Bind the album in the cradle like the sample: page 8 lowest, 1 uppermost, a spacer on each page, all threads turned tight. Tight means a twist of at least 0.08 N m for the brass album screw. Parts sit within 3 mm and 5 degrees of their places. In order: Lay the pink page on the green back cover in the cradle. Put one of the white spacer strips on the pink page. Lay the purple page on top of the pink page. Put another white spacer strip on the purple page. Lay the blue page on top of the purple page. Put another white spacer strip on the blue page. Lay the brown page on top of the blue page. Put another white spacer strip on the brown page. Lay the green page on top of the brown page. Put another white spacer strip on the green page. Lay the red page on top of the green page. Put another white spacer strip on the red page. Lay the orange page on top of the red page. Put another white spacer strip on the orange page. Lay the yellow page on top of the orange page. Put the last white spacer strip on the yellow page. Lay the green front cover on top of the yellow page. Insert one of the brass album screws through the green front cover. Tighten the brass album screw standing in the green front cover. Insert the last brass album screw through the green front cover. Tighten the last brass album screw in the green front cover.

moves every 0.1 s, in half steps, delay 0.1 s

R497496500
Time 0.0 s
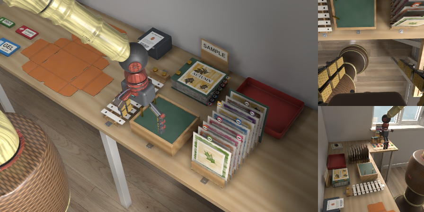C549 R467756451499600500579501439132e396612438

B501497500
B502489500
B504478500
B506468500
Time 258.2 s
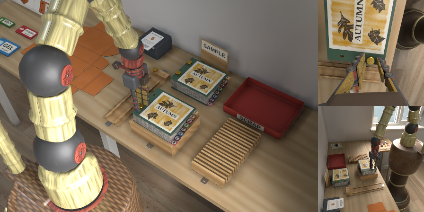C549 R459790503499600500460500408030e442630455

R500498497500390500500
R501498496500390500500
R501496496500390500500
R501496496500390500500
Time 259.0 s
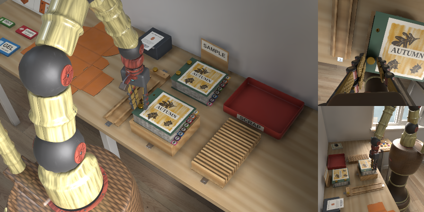C549 R459790503500600499595500468030e442630455

R500496497500390500500
R500496497500390500500
R500498497500390500500
R500498497500390500500
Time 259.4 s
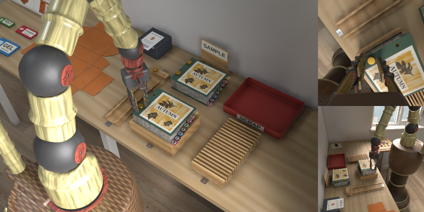C549 R459790503500600499588500548030e442630455

R500496497500390500500
R501496498500390500500
R501496498500390500500
R501498496500390500500
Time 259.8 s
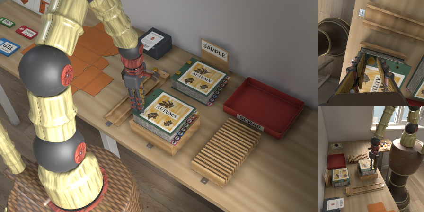C549 R459790503500600499524501597030e442630455

R501496496500390500500
R500496497502390501500
R500496497502390501500
R500498497500398500500
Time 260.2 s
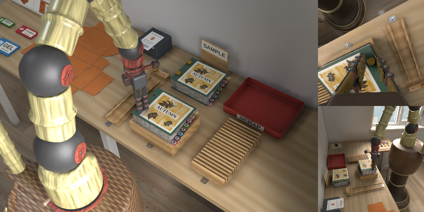C549 R459790503500600500444500583030e442630455

R501498498500436500500
hold
R500496497
R500496497500500500482
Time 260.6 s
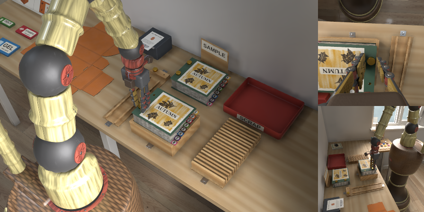C549 R459790503500600500417500556030e442630455

R500496497
hold
hold
hold
hold
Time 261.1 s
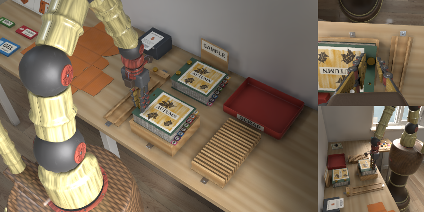C549 R459790503500600499417500556022e442630455

hold
hold
R501496496500508500500
R501496496500540500490
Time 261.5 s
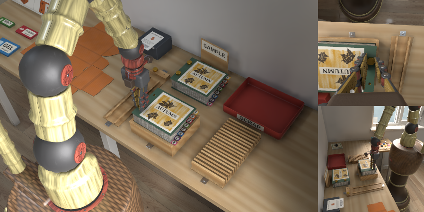C549 R459790503500600500417500556019e442630455

R501496496500576500500
R501496496500594500500
R501496496500598500500
R501496496500598500500
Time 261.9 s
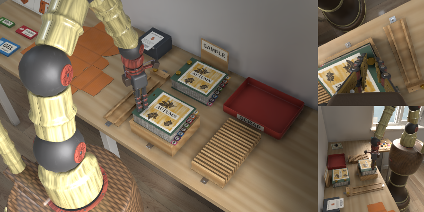C549 R459790503499600500460500592019e442630455

R501496496500598500500
R501496496500598500500
R501496496500598500500
R501496496498598499500
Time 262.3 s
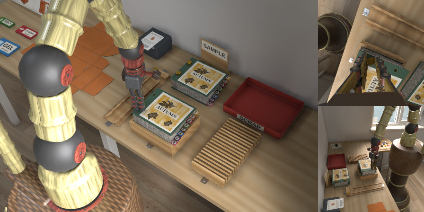C549 R459790503499600500531500595019e442630455

R500496494498598499500
R500496494500600500500
R500496494500600500500
R500496494499598502500
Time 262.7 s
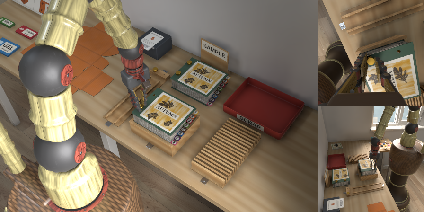C549 R459790503500600500587500550019e442630455

R500496494499592502500
R500498494500558500500
R498498496500522500500
hold
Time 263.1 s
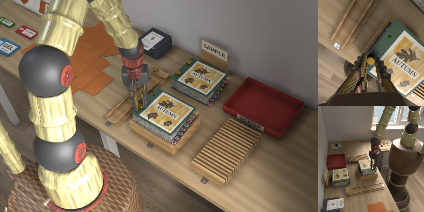C549 R459790503500600500600500500019e442630455

hold
R500498494500544500500
R500498494500580500500
R498498496500560500500
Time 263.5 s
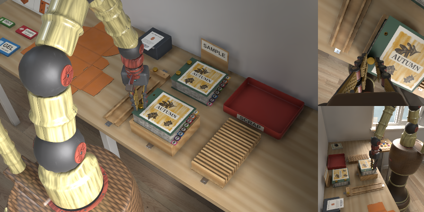C549 R459790503500600500597500477019e442630455

hold
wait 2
R500500497500500500517
hold
hold
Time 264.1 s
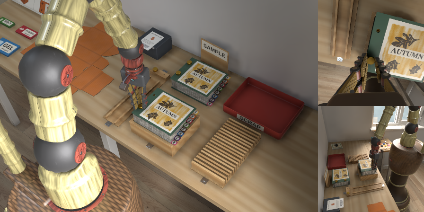C549 R459790503500600500592500460018e442630455

hold
hold
R500496497
hold
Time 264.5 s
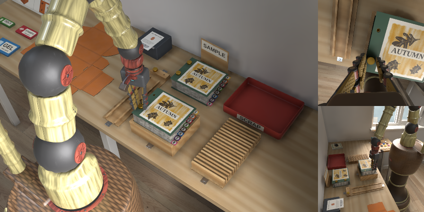C549 R459790503500600499592500460030e442630455

hold
hold
hold
R501472498
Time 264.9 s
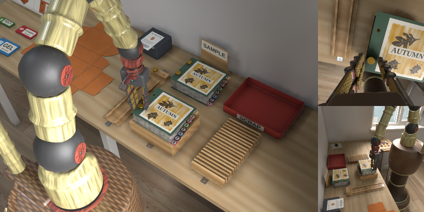C549 R459790503500600499592500461036e442630455

R502450507500496500500
R505456531502486501500
R509478557500476500500
R513494577499470502500
